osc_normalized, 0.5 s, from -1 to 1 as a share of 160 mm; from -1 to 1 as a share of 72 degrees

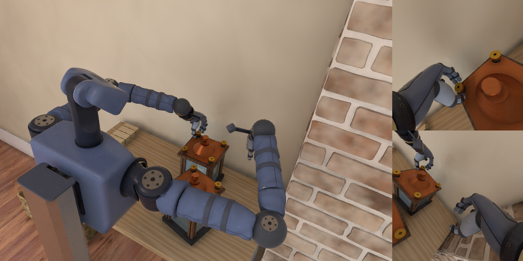R 477 -365 1203, 5 2 -100, 94 34 6, 37, tips 15 21 125, 23 72 125, 6 73 125, -10 40 66, -21 39 59. L 614 -69 1072, 5 -1 -100, -99 13 -5, 33, tips 15 -23 124, 23 -71 125, 6 -70 125, -10 -40 65, -22 -39 60. Base. Camera -450 -606 1994, 71 36 -61, 51 -86 7

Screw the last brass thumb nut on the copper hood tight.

[0.000, 0.000, 0.000, 0.000, 0.000, 0.000, 0.24, 0.000, 0.000, 0.000, 0.000, 0.000, 0.000, 0.000, 0.000, 0.000, 0.000, 0.000, 0.000, 0.000, 0.000, 0.000, -0.001, -0.002, 0.002, 0.001, -0.005, 0.558, 0.32, 0.000, 0.000, 0.000, 0.000, 0.000, 0.000, 0.000, 0.000, 0.000, 0.000, 0.000, 0.000, 0.000, 0.000, 0.000, 0.000, 0.000, 0.000]
